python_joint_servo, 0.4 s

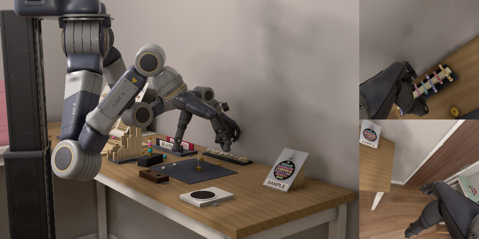R joints 95 24 -56 129 41 -103 -12, 348 -349 253, 0 0 -100, 100 0 0, 96, tips 15 -12 123, 21 106 124, 4 106 125, -13 107 122, -28 104 102. L joints 19 30 12 65 -5 -58 -1, 574 435 68, -1 -1 -100, -88 -48 1, 30, tips 16 -15 107, 16 -78 107, 6 -44 74, -10 -40 66, -21 -39 60. Torso joints 732. Base. Camera 182 -1493 528, 10 98 -18, 99 -11 -2
right.servo_j([1.660, 0.414, -0.978, 2.256, 0.720, -1.798, -0.203])
right.gripper.move(0.096)
right.move_thumb(0.015, -0.012, 0.123)
right.move_index(0.021, 0.106, 0.124)
right.move_middle(0.004, 0.106, 0.125)
right.move_ring(-0.013, 0.107, 0.122)
right.move_little(-0.028, 0.104, 0.102)
left.servo_j([0.324, 0.526, 0.203, 1.135, -0.092, -1.014, -0.010])
left.gripper.move(0.030)
left.move_thumb(0.016, -0.015, 0.107)
left.move_index(0.016, -0.078, 0.107)
left.move_middle(0.006, -0.044, 0.074)
left.move_ring(-0.010, -0.040, 0.066)
left.move_little(-0.021, -0.039, 0.060)
torso.move(0.732)
base.move(0.000, 0.000, 0.000)

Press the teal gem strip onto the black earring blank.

left.servo_j([0.358, 0.537, 0.213, 1.029, -0.090, -0.912, -0.029])
left.move_middle(0.007, -0.044, 0.074)
left.move_ring(-0.010, -0.040, 0.067)
